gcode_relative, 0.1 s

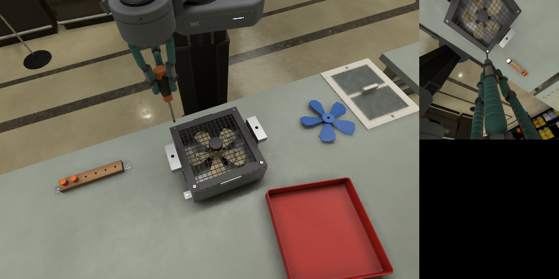R 405 -125 282, 0 -1 -100, 100 3 0, 31. Base. Camera 807 -63 687, -50 4 -86, 15 99 -4

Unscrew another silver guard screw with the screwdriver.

G91 G1 X-1.7 Y3.3 Z1.0 A0.0 B-0.1 C-11.6 S21.6
